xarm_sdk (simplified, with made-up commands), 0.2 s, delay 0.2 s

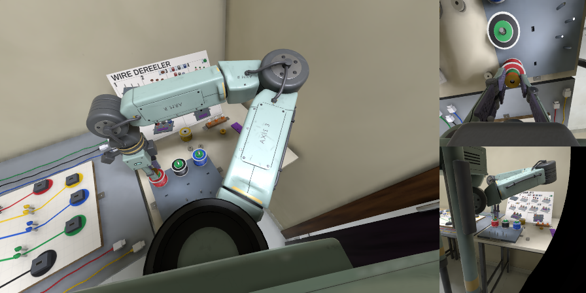R 496 171 878, 0 0 -100, -98 -18 0, 27. Base. Head -10 54. Camera 228 -12 1338, 58 -10 -81, -17 -99 0
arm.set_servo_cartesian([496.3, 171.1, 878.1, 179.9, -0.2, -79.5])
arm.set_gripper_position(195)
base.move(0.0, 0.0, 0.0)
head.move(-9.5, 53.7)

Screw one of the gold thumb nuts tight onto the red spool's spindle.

arm.set_servo_cartesian([496.3, 171.1, 878.1, 179.9, -0.2, -134.1])
arm.set_gripper_position(179)
base.move(0.1, 0.0, 0.0)
